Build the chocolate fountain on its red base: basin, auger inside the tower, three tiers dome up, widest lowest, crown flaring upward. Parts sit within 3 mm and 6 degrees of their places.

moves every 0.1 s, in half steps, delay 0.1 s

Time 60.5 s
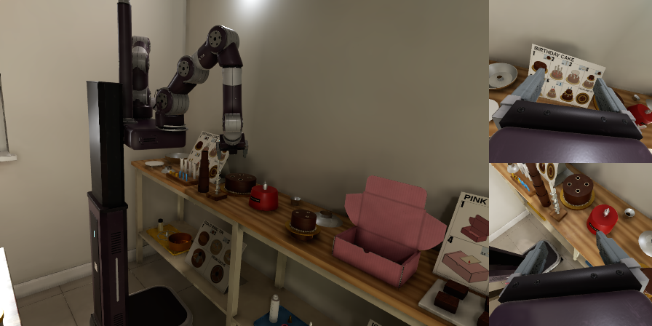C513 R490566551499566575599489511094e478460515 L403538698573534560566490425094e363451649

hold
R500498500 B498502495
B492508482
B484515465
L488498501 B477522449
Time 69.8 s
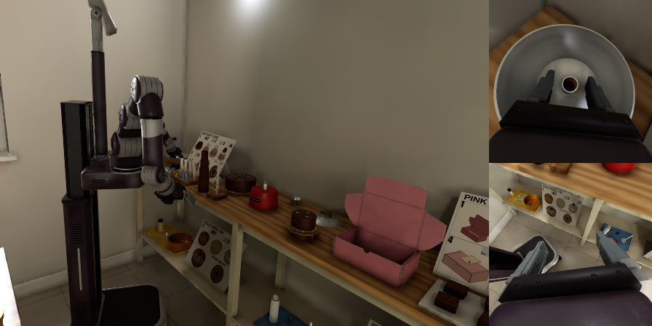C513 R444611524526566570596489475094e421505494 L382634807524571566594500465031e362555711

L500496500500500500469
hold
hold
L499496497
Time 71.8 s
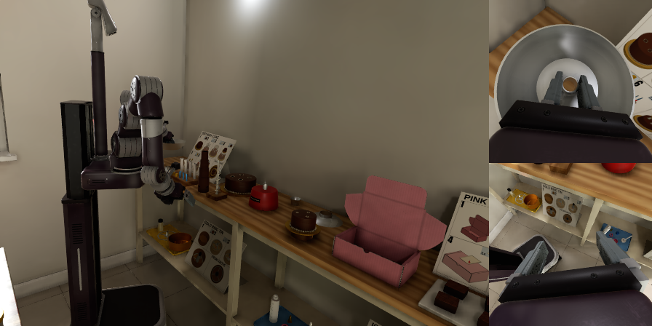C513 R444611524526566570596489475094e421505494 L382596749526570567593500464031e361502666

L569462409498518499500e515456434
L576464412498522499500e511464436
Re500500500 L581466415498528499500e508464446
Re499500502 L584466414498530499500e509460458
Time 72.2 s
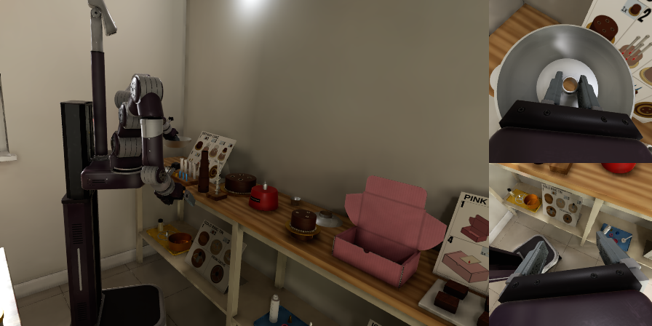C513 R444611524526566570596489475094e421505494 L397588730535571562587500451031e363494652

Re498500504 L587468418498534499500e508464466
Re498500504 L590470419501538498500e509468473
Re498500504 L591472422501540498500e511472481
L593472423499542497500
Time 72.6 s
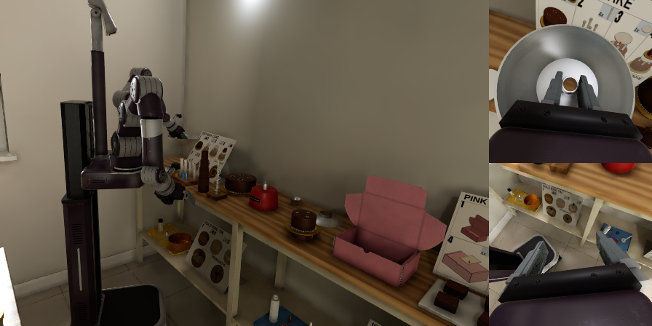C513 R444611524525566571596489475094e420505495 L414582713549571552572501431031e364487645

L591474427498542499500
L589476428498542499500
L589476428499540497500
L591476427499540497500
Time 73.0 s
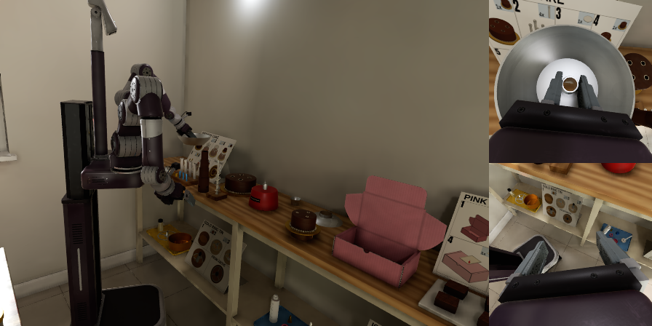C513 R444611524526566571596489475094e420505495 L433577697561571535550500413031e367484643

L592476425500542500500
L593476423498540499500
L593478423499538497500
L593478423499536497500
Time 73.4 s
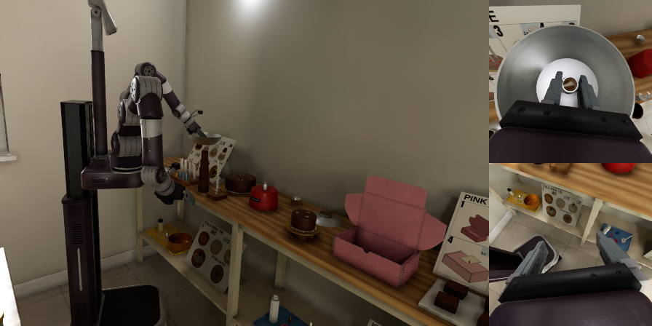C513 R444611524526566570596489475094e420505495 L452573681568571517524500403031e373483643

L593480423499534497500
L591482422499532497500
L591484422498530499500
L590484421498528499500
